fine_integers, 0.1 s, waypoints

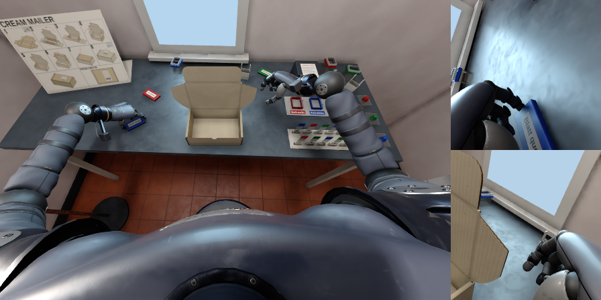R 547 -217 922, 15 42 -90, 94 22 26, 28, tips 16 17 124, 15 77 125, 6 44 74, -10 40 66, -21 39 60. L 591 365 774, 27 14 -95, -48 88 -1, 58, tips 15 5 125, 15 -93 125, 7 -43 70, -10 -40 62, -21 -39 56. Base. Camera 111 -7 1385, 42 -5 -90, -12 -99 0
54741,-21728,92220,-17622,-23412,-6543,2785,1553,1723,12426,1515,7656,12546,622,4361,7417,-978,4008,6634,-2098,3881,5966,59125,36536,77432,-7023,27469,966,5842,1530,549,12476,1540,-9275,12549,667,-4313,7024,-959,-3992,6230,-2050,-3900,5629,0,0,0

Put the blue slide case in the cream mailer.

54714,-21735,92206,-17593,-23472,-6518,2894,1558,1710,12422,1573,7704,12525,623,4360,7350,-984,4014,6596,-2068,3874,5972,59179,36485,83345,-6901,27486,936,4386,1594,-951,12690,1616,-7732,12596,668,-4316,6618,-955,-3997,5820,-2053,-3956,5325,-4,-2,2
